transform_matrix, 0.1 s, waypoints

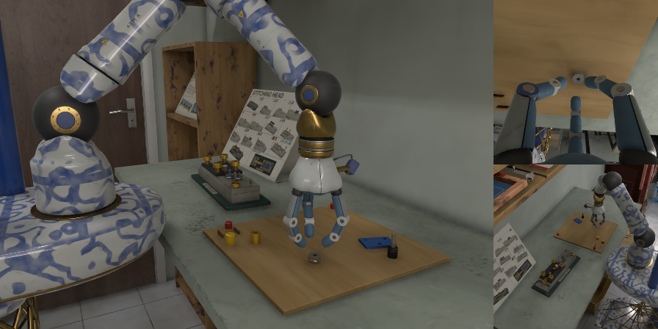R 429 -247 57, 0 1 -100, -39 -92 -1, 33, tips 0 -24 147, 21 12 147, -21 12 146. Base. Camera 39 -784 351, 42 87 -24, 90 -44 -1
matrix: 0.919 -0.394 -0.001 0.429 -0.394 -0.919 0.007 -0.247 -0.004 -0.006 -1.000 0.057; gripper: 0.033; thumb: 0.000 -0.024 0.147; index: 0.021 0.012 0.147; middle: -0.021 0.012 0.146
base: 0.000 0.000 0.000

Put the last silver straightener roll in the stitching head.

matrix: 0.919 -0.394 0.002 0.429 -0.394 -0.919 0.003 -0.251 0.000 -0.003 -1.000 0.053; gripper: 0.031
